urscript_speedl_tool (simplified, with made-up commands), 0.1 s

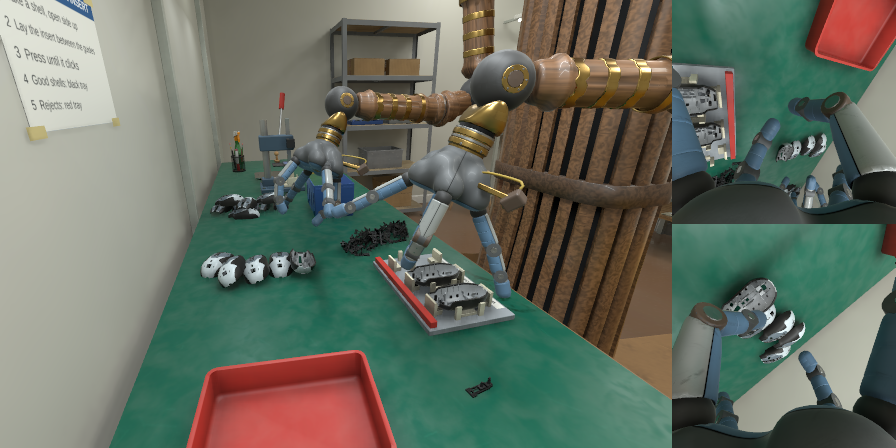R -87 247 748, -36 86 -36, -82 -47 -32, 68, tips 0 -43 178, 146 0 158, 0 44 179, -145 0 159. L 118 235 485, -40 91 -5, -29 -18 -94, 23, tips 0 21 179, 146 0 158, 0 -21 179, -140 0 163. Camera 401, -1 35 94, 100 1 0

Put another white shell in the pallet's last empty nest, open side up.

right: speedl(in_tool([-0.013, -0.041, 0.076, 0.13, -0.40, 0.43]), a=5)
right: rq_move(166)
right: set_thumb([0.000, 0.000, 0.000])
right: set_index([0.000, 0.000, 0.000])
right: set_middle([0.000, 0.000, 0.000])
right: set_ring([0.000, 0.000, 0.000])
left: speedl(in_tool([0.131, 0.040, 0.049, -0.11, 0.06, 0.74]), a=5)
left: rq_move(224)
left: set_thumb([0.000, 0.000, 0.000])
left: set_index([0.000, 0.000, 0.000])
left: set_middle([0.000, 0.000, 0.000])
left: set_ring([0.000, 0.000, 0.000])
